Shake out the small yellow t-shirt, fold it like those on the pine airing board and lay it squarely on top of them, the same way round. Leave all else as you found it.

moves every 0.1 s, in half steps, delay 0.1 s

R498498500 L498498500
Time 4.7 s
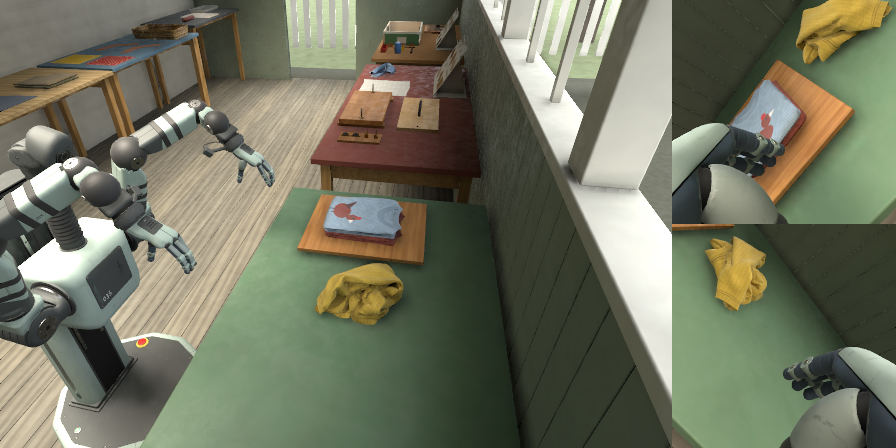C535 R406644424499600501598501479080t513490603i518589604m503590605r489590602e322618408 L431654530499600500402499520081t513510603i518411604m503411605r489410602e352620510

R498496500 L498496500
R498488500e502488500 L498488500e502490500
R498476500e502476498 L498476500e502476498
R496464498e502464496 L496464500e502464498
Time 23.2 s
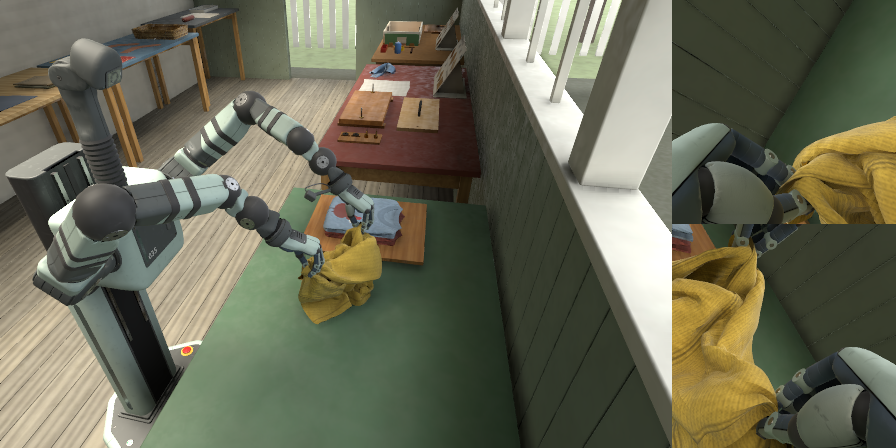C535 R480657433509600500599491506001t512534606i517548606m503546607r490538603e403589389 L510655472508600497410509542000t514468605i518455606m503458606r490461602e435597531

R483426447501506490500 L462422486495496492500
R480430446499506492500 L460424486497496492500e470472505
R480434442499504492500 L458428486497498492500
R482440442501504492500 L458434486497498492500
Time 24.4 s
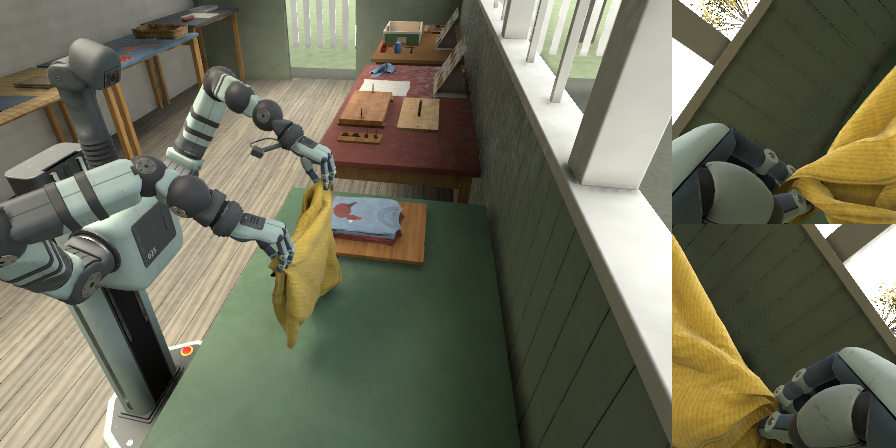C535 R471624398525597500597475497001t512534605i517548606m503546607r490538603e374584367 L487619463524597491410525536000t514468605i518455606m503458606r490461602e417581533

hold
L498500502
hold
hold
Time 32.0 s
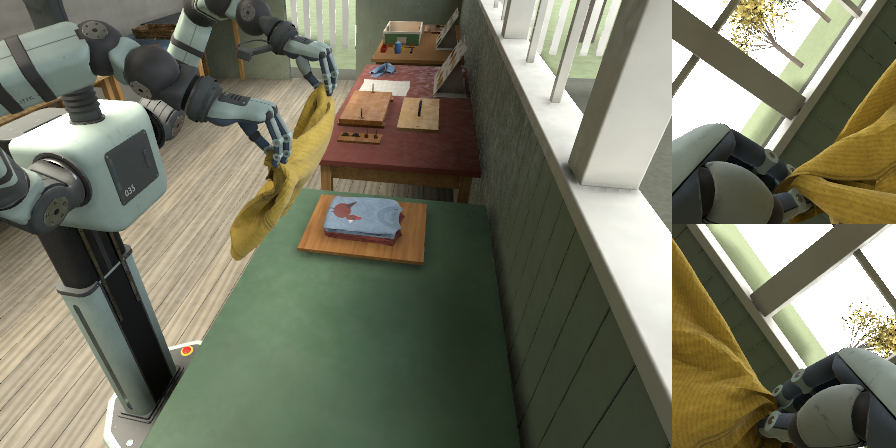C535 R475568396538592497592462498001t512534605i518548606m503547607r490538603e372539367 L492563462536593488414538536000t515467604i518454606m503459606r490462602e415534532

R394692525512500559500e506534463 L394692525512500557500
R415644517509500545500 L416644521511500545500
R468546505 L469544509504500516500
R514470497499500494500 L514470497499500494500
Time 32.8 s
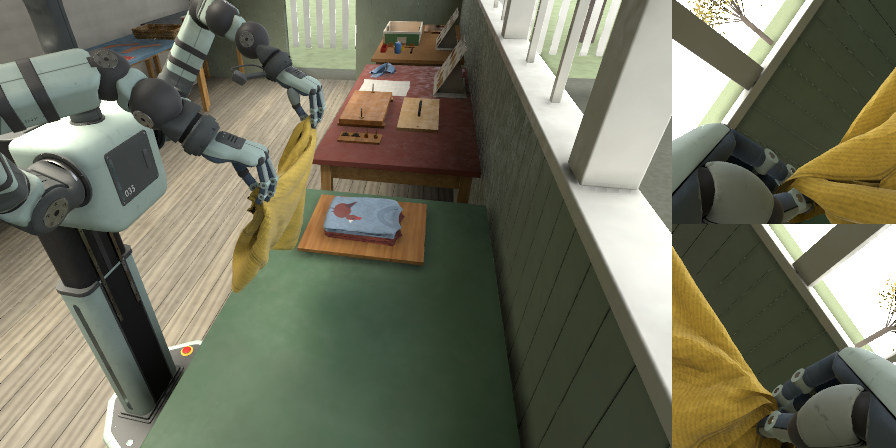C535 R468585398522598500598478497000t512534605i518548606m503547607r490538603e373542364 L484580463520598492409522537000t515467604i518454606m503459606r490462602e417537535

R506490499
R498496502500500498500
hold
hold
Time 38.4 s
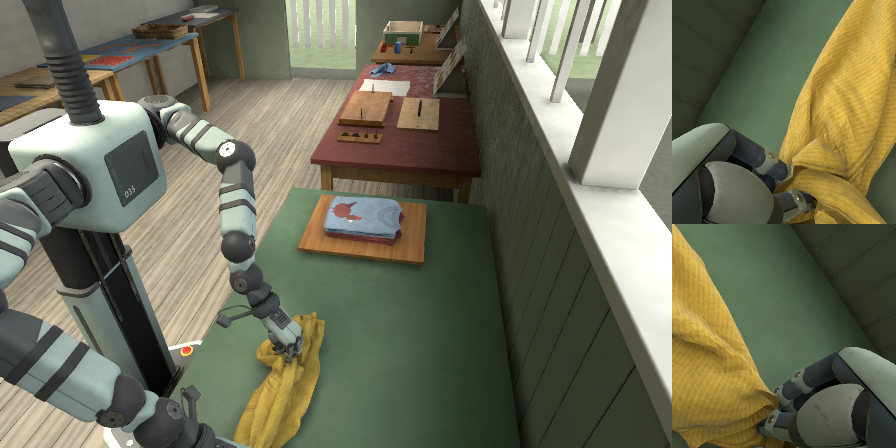C535 R454692334500600500599500488000t513535605i518549606m503547608r490538603e380592340 L468692399500600500415500553000t515467604i518454606m503459606r490462602e437606469

hold
hold
hold
R500498502
L500500504
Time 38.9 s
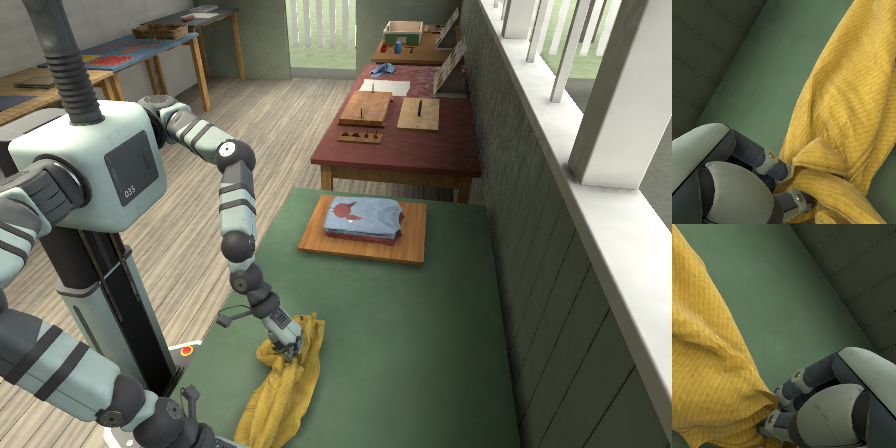C535 R454692334500600500599500488000t513535605i518549606m503547608r490538603e380592340 L468692399500600500415500553000t515467604i518454606m503459606r490462602e437606469

R500496502
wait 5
Rt505538477m501483491r500501500 Lt503464479i497524488
Rt503525486i499486493m501491494r499507501 Lt501476488i498514493m501503496r499493501
Rt500498498i499504499m500509499r498519502 L498498502t499501498i499494499m500487500r499484501
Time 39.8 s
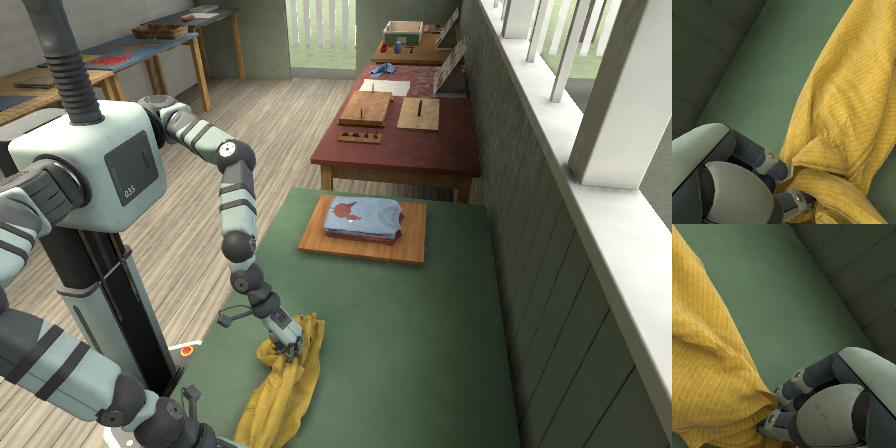C535 R455692334500600500599500488000t513535605i518549606m503547608r490538603e380592340 L468692399500600500415500553000t515467604i518454606m503459606r490462602e437606470

Rt499477499i499516499m499522499r499526500 Lt498520500i500481499m500477500r498474500
Rt499474499i499519499m499519498r500523499 Lt499526500i503482499m501479500r500475500
Rt500476499i500517499m500514498r501514498 Lt499524500i503479498m501484499r501485499
Rt500490500i500507500m500504499r501507499 Lt499511500i503485498m500491499r502493499
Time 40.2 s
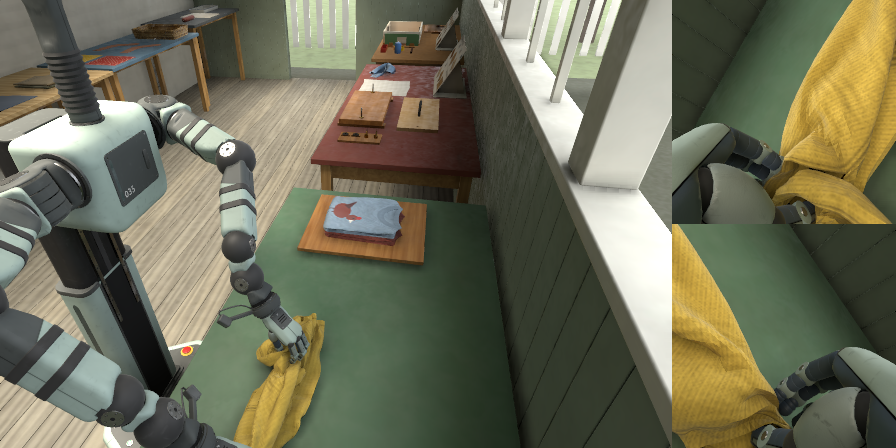C535 R455692334500600500599500488029t512520605i517561605m503564607r488561603e380592340 L468692399500600500415500553026t513479604i517441605m503440606r488439603e437606470

Lt500502500i502489498m500495500
Rt500501501 Li501494500
Ri500499500
Li500500501
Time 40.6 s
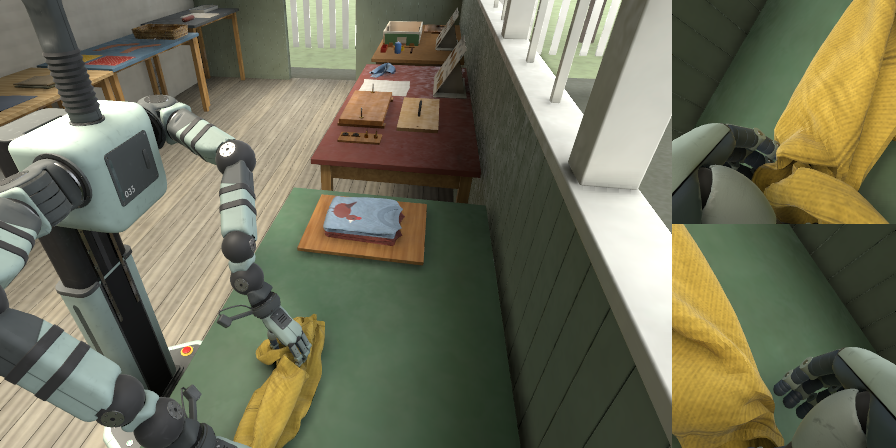C535 R455692334500600500599500488045t512511605i518568605m503568606r489568602e380592340 L468692399500600500415500553048t513489604i519426604m504432605r490432602e437606470

Li499502501
Lt500495500i499504501m500501500r500503500
Lt500489499i499508501m500503500r500504500
R496488502 L498490504t501483497i499511500m500505499
R496466502 L498474504500502500500t501487498r500503500
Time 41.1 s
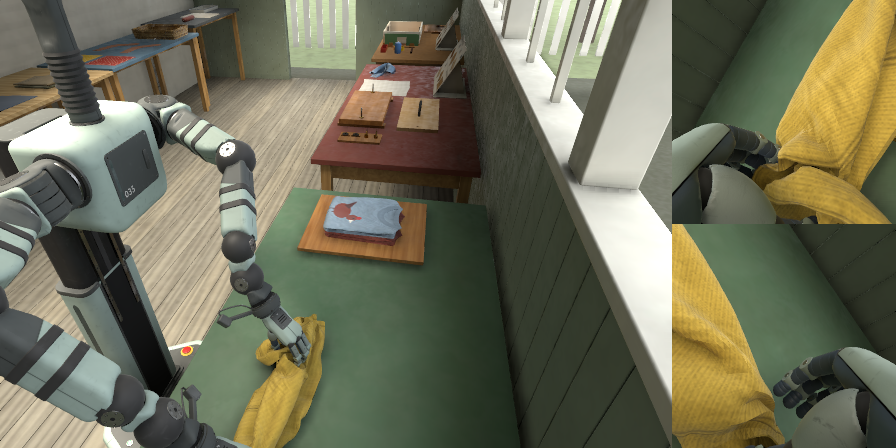C535 R455692334500600500599500488044t513511605i518568605m503568606r489568602e380592340 L468692399500600500415500553038t513483604i518431605m504434605r490434602e437606470

R496446502 L499460506500504500500t500494500m500504500r500504500
R494436505 L497450508500506500500t499501501m500503500r500505500
R492436505 L499446508500506500500m500503500r500506500
R492446505 L501448510500506500500t499512502i500498501m500497501r500497500
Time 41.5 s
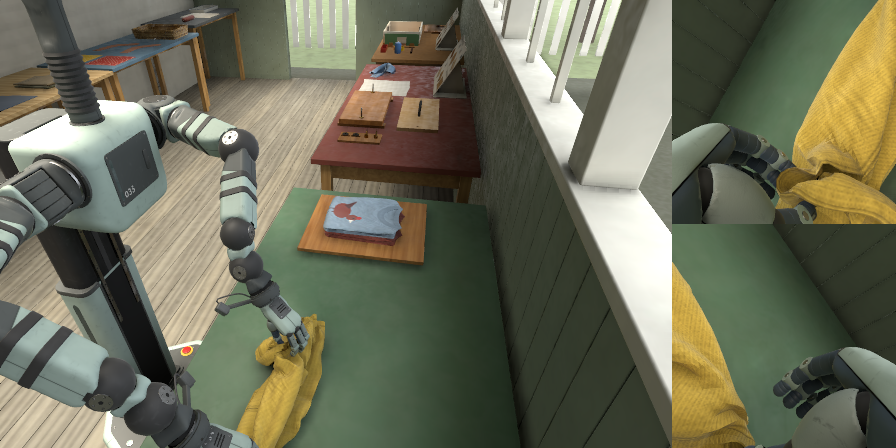C535 R454680334500600500599499488044t513511605i518568605m503568606r489568602e375587339 L468683400500600500417500556024t513474603i517438605m504438605r490439602e439600472

R491458507500502500500 L499454512500510500500t500514502i500494501m500494501r500492500
R495476507500504500500e488500497 L501472510t500512501
R497492506 Lm500496500
hold
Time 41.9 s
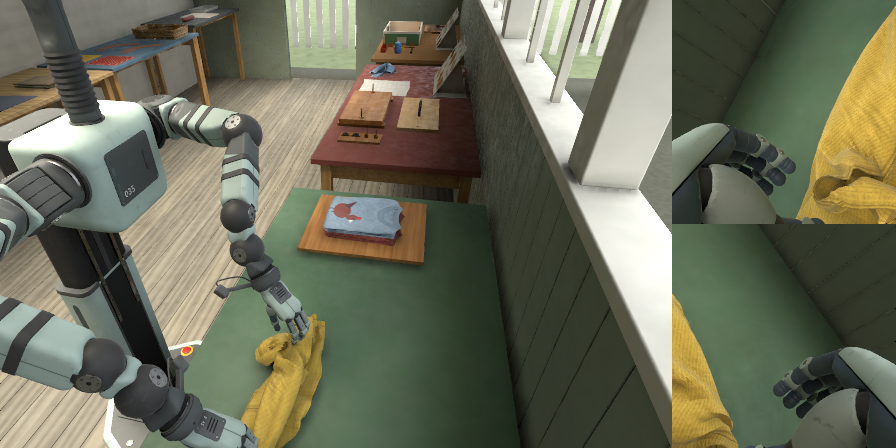C535 R453673335500600500599500486044t513511605i518568605m503568606r489568602e370584339 L469675401500600500420500560041t513487605i518433606m504433605r490433602e441593475

hold
L498498502
hold
hold
R497494512500502500500 L501496508500504500500
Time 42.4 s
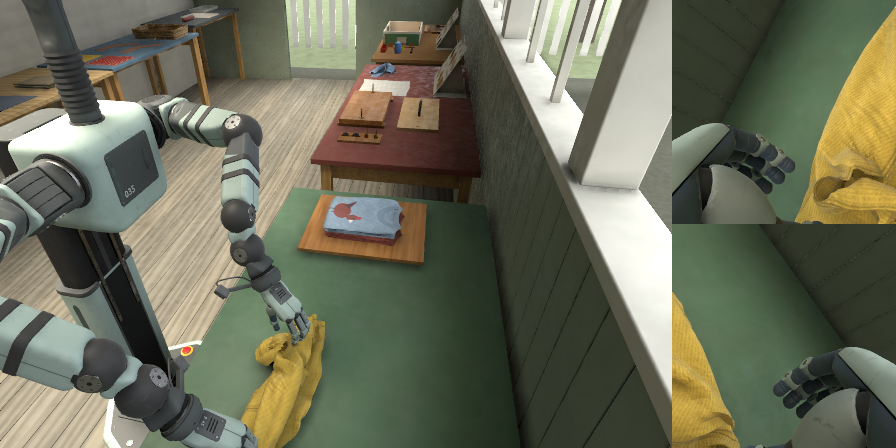C535 R453674335500600500599500486044t513511605i518568605m503568606r489568602e370585338 L469675401500600500420500560044t513489605i518432606m504432605r490432602e441593475

R495492527500504500500 L503492514500510500500
R494490541500508500500 L506486519500516500500
R495488549500510500500 L509484525500518500500
R494486555500510500500 L509486527498520500500
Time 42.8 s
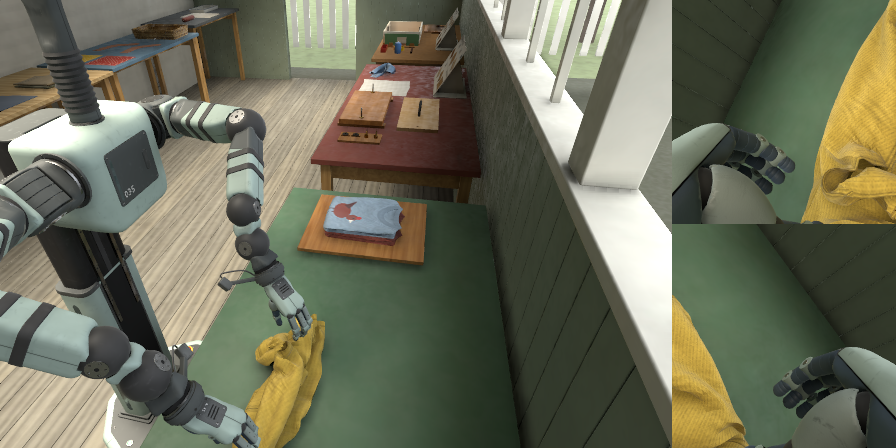C535 R452672341500600500598500482044t513511605i518568605m503568606r489568602e369584339 L470673404500600501425500567044t513489605i518432606m504432605r490432602e443591479

R494488561500510500500 L511486527498524500500
R493492565500512500500 L511486529500526500500
R493494569500514502500 L511488531500528500500
R494492575500514502500 L513490533500530500500
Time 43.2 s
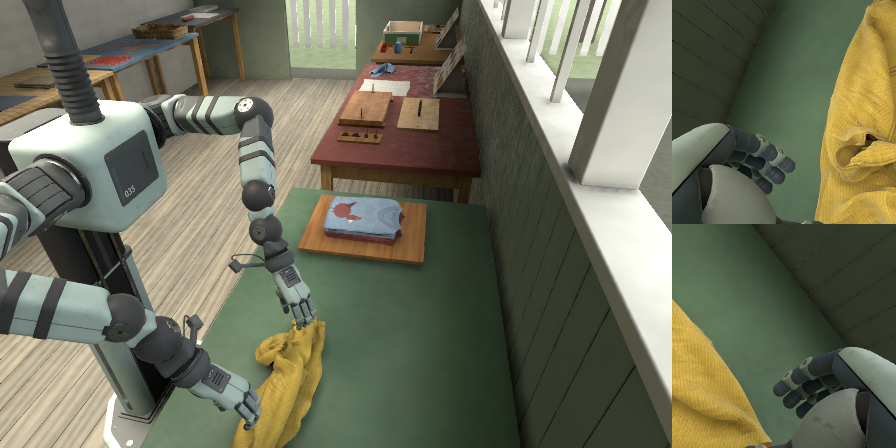C535 R452670354500600500596500473044t513511605i518568605m503568606r489568602e372581340 L473671409500600500439500579044t513489605i518432606m504432605r490432602e447587487

R496494577500514500500 L514492535500532500500
R496496579500516500500e570480533 L514494535500534500500
R496498581500516500500 L512496535500534500500
R498500581500516500500 L512498535500534500500
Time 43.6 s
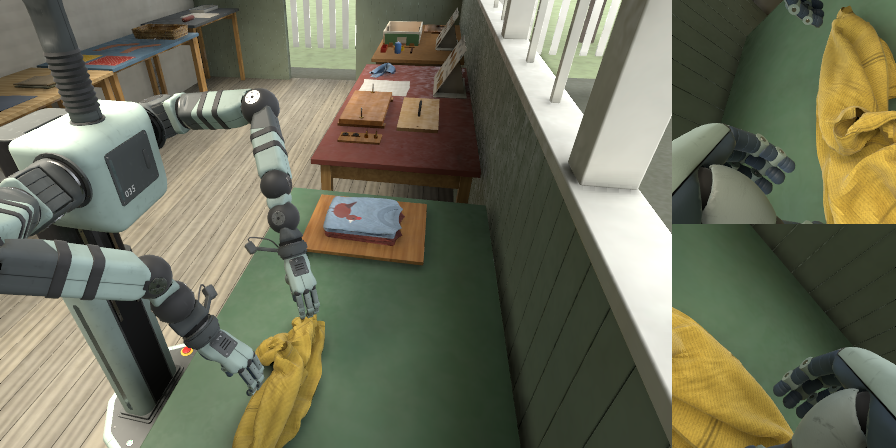C535 R451669371500600500593500463044t513511605i518568605m503568606r489568602e385576345 L476669416500600500460500592044t513489605i518432606m504432605r490432602e449585496

R498502579500518500500 L511500533500534500500
R498506579500520500500 L511506531500534500500
R500510576500518500500 L511510531500534500500
R499512572500518500500 L509514529500534500500
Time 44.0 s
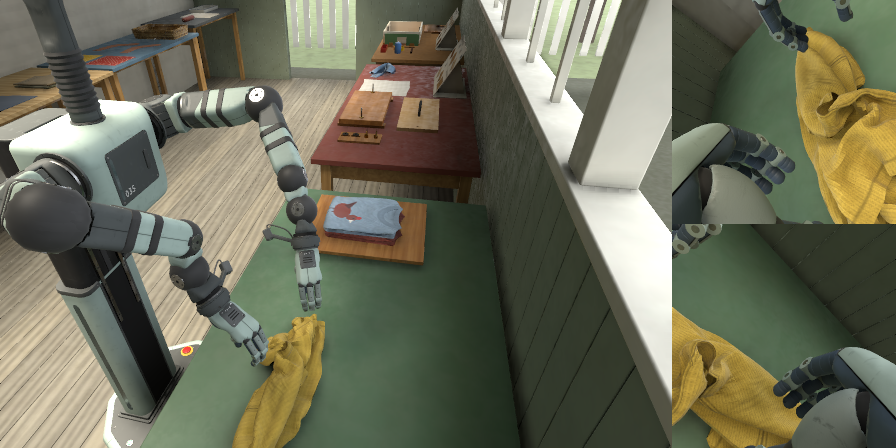C535 R451671388500600499587500451044t513511605i518568605m503568606r489568602e405571360 L479670423500600500485500599044t513489605i518432606m504432605r490432602e450585501

R501514568500518500500 L509516527500532500500
R503518564502516500500e554524581 L507516525500530500500
R500520560502514500500e544524576 L506518521500528500500
R500518554500514500500e536514581 L504520520502526500500
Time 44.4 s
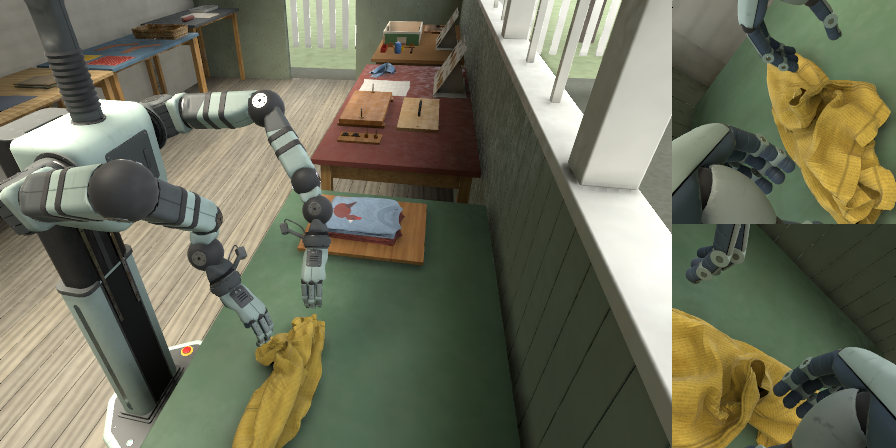C535 R452675402500600500581500441044t513511605i518568605m503568606r489568602e420574380 L481674429500600500509500600044t513489605i518432606m504432605r490432602e451587503

R501516548500512500500e526506576 L504518518500524500500
R502516542500510500500e519508564 L504516516500520500500
R502514536500508500500e514508557 L501514512500516500500
R500508522500506500500e508504541 L499510508500510500500
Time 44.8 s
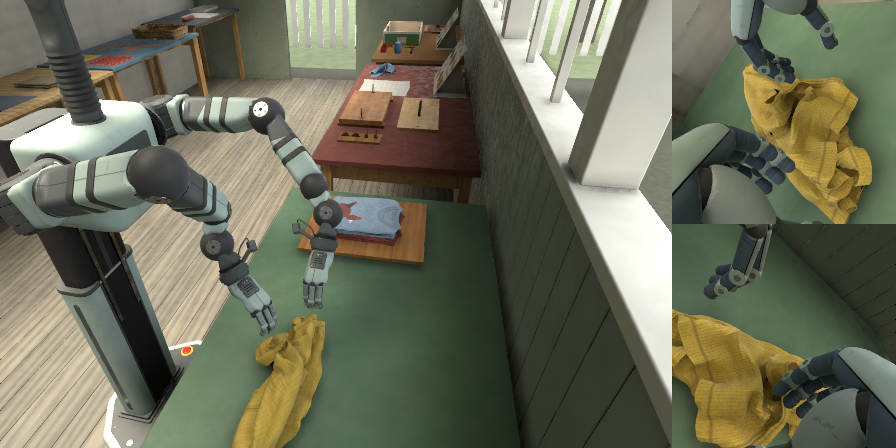C535 R453678413500600500576500435044t513511605i518568605m503568606r489568602e426576396 L482678432500600500526500597044t513489605i518432606m504432605r490432602e451592501

R497504508e502500520 L498504504500504500500
hold
R498498498
hold
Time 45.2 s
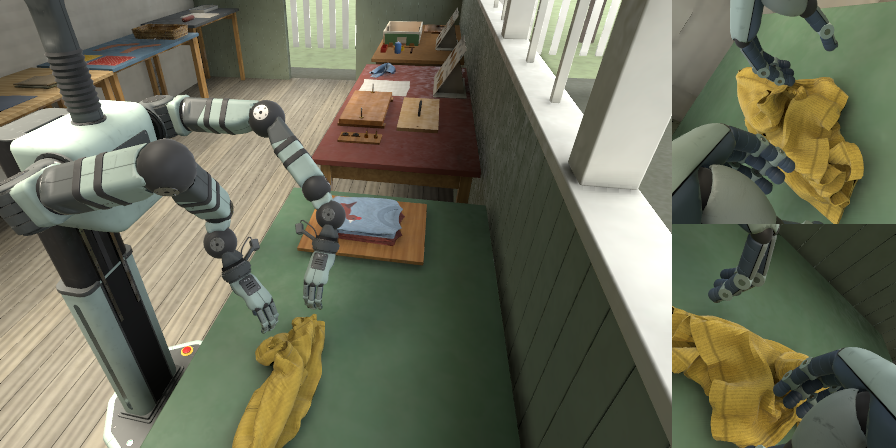C535 R453679415500600500574500433044t513511605i518568605m503568606r489568602e427576402 L482679433500600500529500596044t513489605i518432606m504432605r490432602e451593500

hold
hold
L498498498
hold
hold
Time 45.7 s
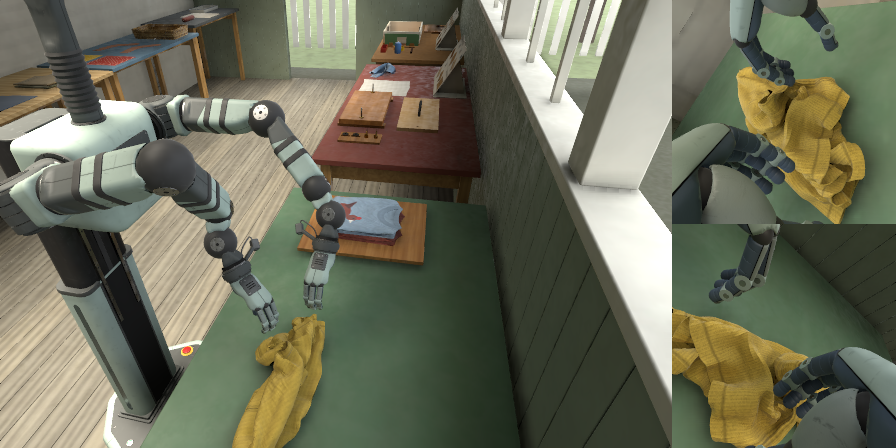C535 R453679415500600500575500433044t513511605i518568605m503568606r489568602e427576402 L482679433500600500529500596044t513489605i518432606m504432605r490432602e451593500

R498500500 L498500500
R500510500500502500500 L502508498500496500500
R500524498500506500500 L505518493500490500500
R500538496500508500500 L507530491500486500500
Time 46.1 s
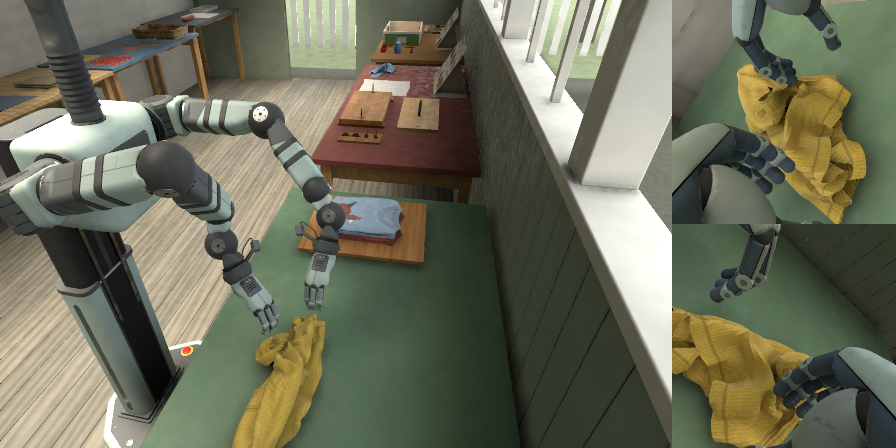C535 R453681414500600500574500432044t513511605i518568605m503568606r489568602e427576402 L483681432500600500527500596044t513489605i518432606m504432605r490432602e451594500

R502546496500508500500 L507540489500484500500
R502550498500506500500 L505548489500484500500
R502550500500506498500 L503552492500486500500
R500546500 L500552496500490498500
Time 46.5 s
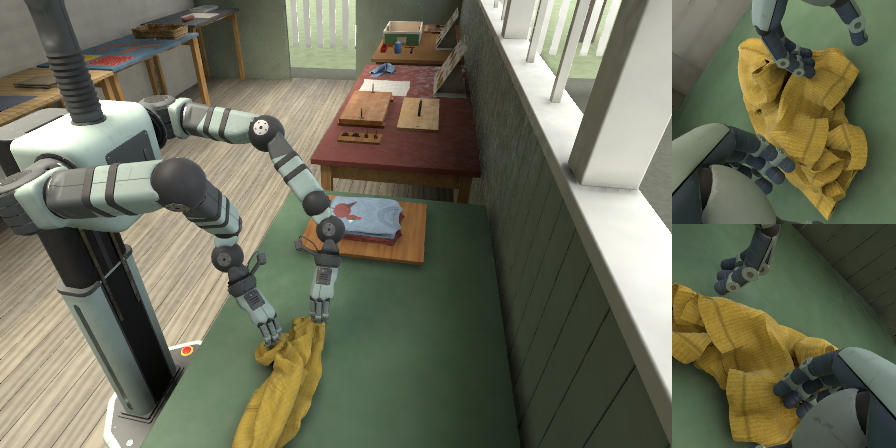C535 R454691414499600500570500428044t513511605i518568605m503568606r489568602e429585404 L485690430499600500515500599044t513489605i518432606m504432605r490432602e450601497

R498538500500504500500 L498544498
R498520500 L498524500
L496506500
hold
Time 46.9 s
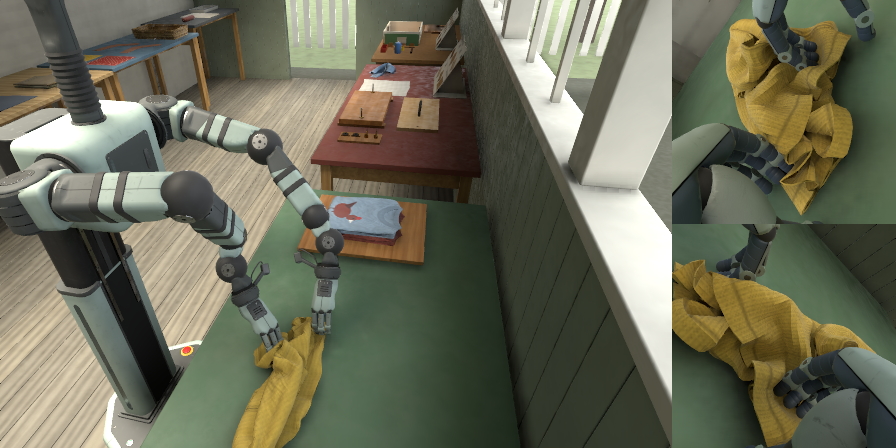C535 R454698414500600500568500427044t513511605i518568605m503568606r489568602e430592406 L485698429500600500512500599044t513489605i518432606m504432605r490432602e449609494

Li500500499
R498500500 L498500500
hold
hold
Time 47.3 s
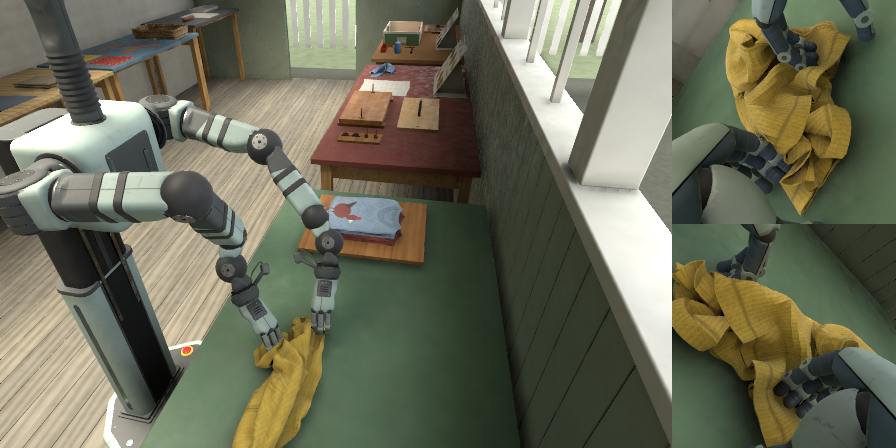C535 R454698414500600500568500427044t513511605i518568605m503568606r489568602e430592406 L485698429500600500512500599044t513489605i517432605m504432605r490432602e449609494

R498498500
hold
R498500500 L498500502
R498502500t500503500i500497500m500497500r500497500 Lt500497500i500503501m500503500r500503500
Rt500505500i500495500m500494500r500495500 Lt500495500i500505501m500505500r500505500
Rr500495500 Lt500495500
Rt500505500i500495500m500494500r500495500 Lt500495500i500505500m500505500r500505500
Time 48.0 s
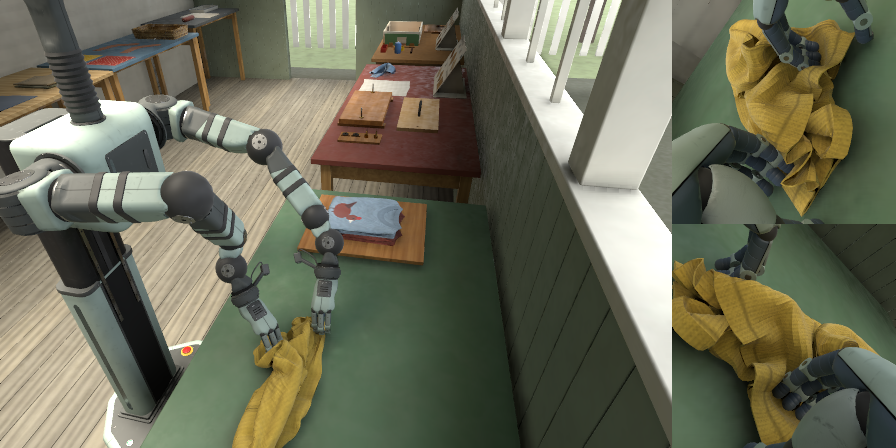C535 R454698414500600500568500427037t513514605i518565605m503564606r489565602e430592406 L485698429500600500513500599038t513486605i517434606m504435605r490435602e449609494

Rt500505500i500495500m500494500r500495500 Lt500496500i500506500m500505500r500505500
Rt500505500i500495500m500494500r500495500 Lt500496500i500507500m500505500r500505500
Rt500505500i500495500m500494500r500494500 Lt500496500i500506500m500505500r500505500
Rt500505500i500495500m500494500r500494500 Lt500496500i500507500m500505500r500505500
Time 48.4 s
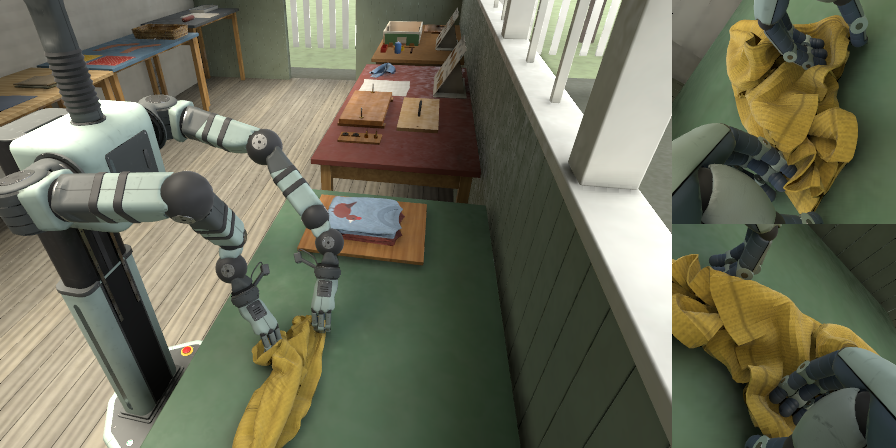C535 R454698414500600500568500427026t513519605i517559605m503558606r489559602e430592406 L485698429500600500513500599028t513481605i517440606m504441605r490441602e449609494

Rt500505500i500495500m500494500r500494500 Lt500495500i500507499m500505500r500505500
Rt500505500i500495500m500494500r500494500 Lt500495500i500508499m500505500r500505500
Rt500506500i500495500m500494500r500494500 Lt500495500i500507499m500505500r500505500
Rt500506500i500495500m500494500r500494500 Lt500495500i500506500m500505500r500505500
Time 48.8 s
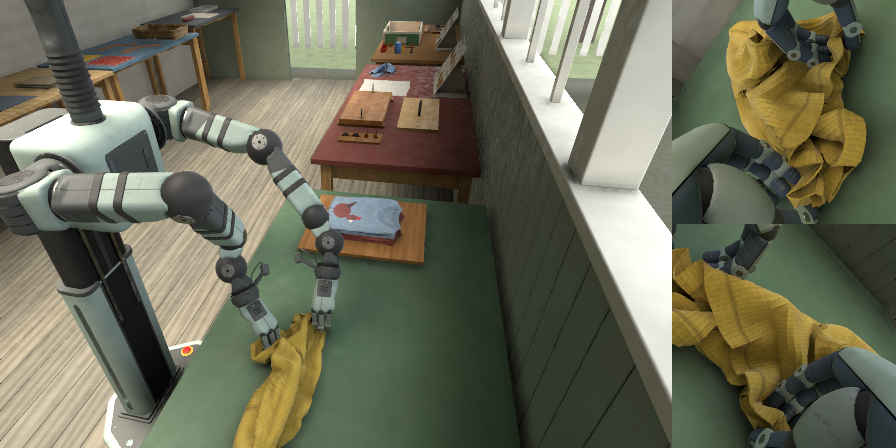C535 R454698414500600500568500427014t513525605i517553605m503551606r489552602e430592406 L485698429500600500512500599017t513476605i518447605m504447605r490447602e449609494

Rt500506500i500495500m500494500r500494500 Lt500495500i500505500m500505500r500505500
Rt500506500i500495500m500494500r500494500 Lt500495500i500505500m500505500r500505500
Rt500507499i500494500m500494499r500494500 Lt500494500i500506500m500505500r500505500
Rt500507499i500494500m500493499r500494500 Lt500494500i500507500m500505500r500506500
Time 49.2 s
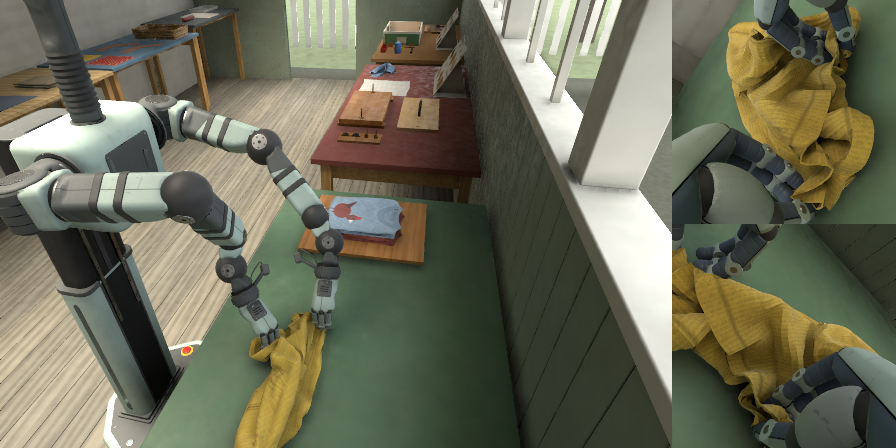C535 R454698414500600500568500427003t513531605i517548606m503545606r489545603e430592406 L485698429500600500512500599007t513472605i518451606m504453605r490453602e449609494

Rt500508499i500493499m500494499r500494499 Lt500493500i500508499m500505500r500506500
Rt500504499i500492498 Lt500493500i500509498m500506500r500506500
Rt500510497m501496498 Lt500492499i500508497m500506499
Rt502525490i498485494m501491495 Lt501490498i499507498m500502499
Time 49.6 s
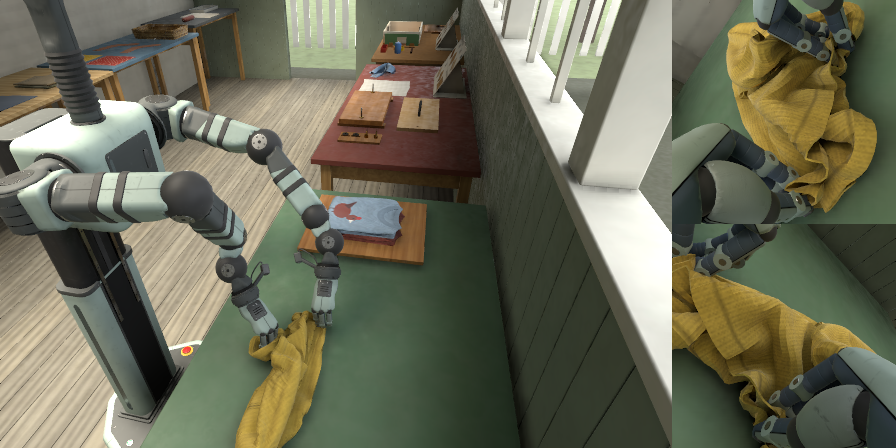C535 R454698414500600500568500427000t513530606i518544606m503542607r489539602e430592406 L485698429500600500512500599000t512467606i518455606m504459606r490460603e449609494

Rt504538481i497479490m502488493 Lt503476490i498515494m500505497
Rt505542475i496477487m502486492 Lt505463481i496523488m501509494
Rt505542475i494478488 Lt507458475i497527485m501511493
Rm503486492 L498502500m501509495
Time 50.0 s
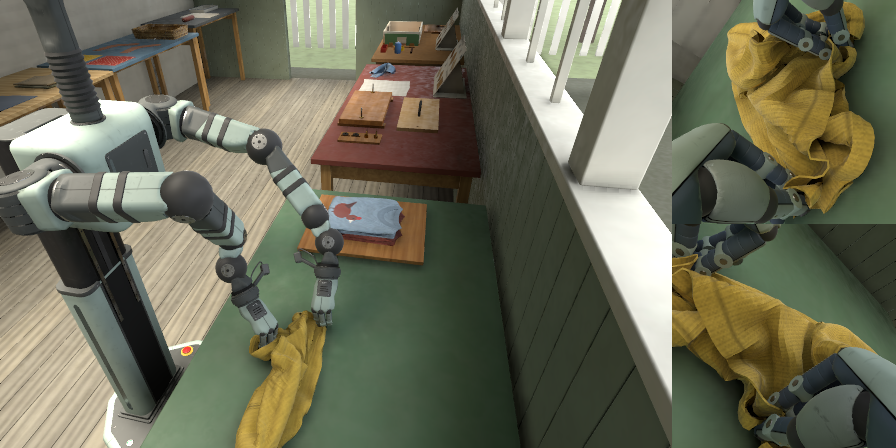C535 R454698414500600500568500427000t513532606i519543606m502541606r489538602e430592406 L485698430500600500512500599000t511465606i517455606m503463604r490461603e449609494

Ri496476487 Lt507460476
Lt507463477i496525486
hold
hold
R498480500500496500500 L496482502500496500500
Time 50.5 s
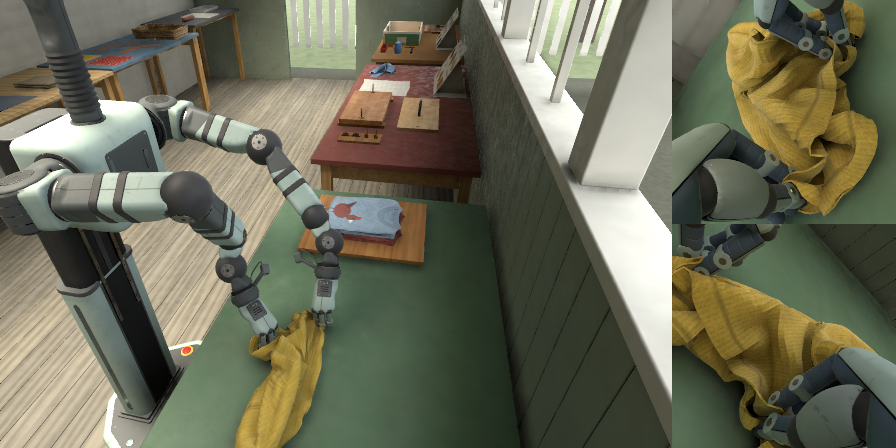C535 R454698414500600500568500427000t513533606i519543606m503541606r489538602e430592406 L485698429500600500512500599000t512461605i519457606m504462604r490461603e449609494

R498460498500494500500 L496462504500494500500
R498444498500492498500 L496446504500492500500e510458523
R498436496500490498500 L494438505500490500500t506467479e509456529
R498432496500484500500 L493434507498486500500
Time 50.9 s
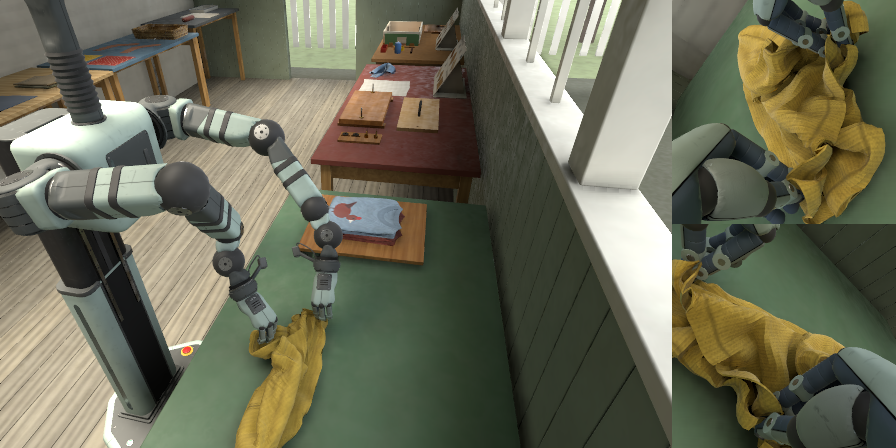C535 R454691413500600500571500430000t513533606i519543606m503541607r489538602e429585404 L485691430500600500508500600000t512457603i518459605m504461605r490461603e450603498

R497432494500478500500e480442464 L493432509498482500500
R497430492498474498500e475442456 L493430513498476500500
R499430488498470496500 L491430515496472498500
R500430484500466496500 L490430517496470498500
